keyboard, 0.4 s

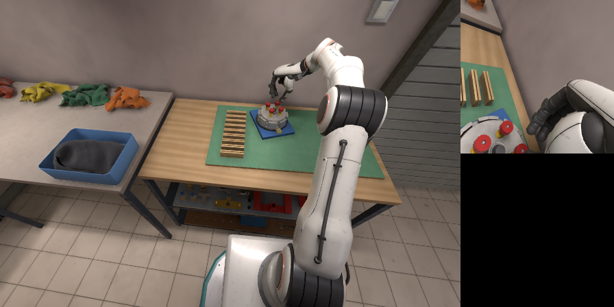R 241 547 793, -2 100 7, -63 -7 78, 23, tips 21 44 177, 33 89 178, 9 89 178, -14 57 94, -30 55 85. Base. Head 5 52. Camera 1465, 0 79 62, 100 0 0

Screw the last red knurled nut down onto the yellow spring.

> d2 s6 k2 q18 l1
